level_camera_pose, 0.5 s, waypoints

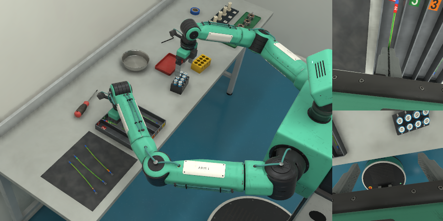R 192 1152 1362, 0 100 0, 54 0 84, 110. L -79 1279 1093, 0 100 0, 53 0 85, 1. Camera 1364, 7 73 68, 100 -9 0
R548788590500600500554500584110 L480820523500600500553500585001

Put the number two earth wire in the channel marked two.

L479828523500600500554500584000
